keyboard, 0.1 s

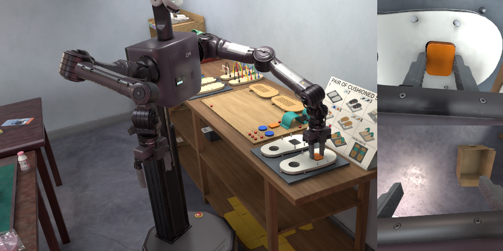R -195 688 1123, 0 100 0, 64 0 77, 110. L 441 906 1505, 0 100 0, 94 0 34, 38. Base. Camera 953, -5 42 91, 99 13 0

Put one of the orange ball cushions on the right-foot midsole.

L> z12
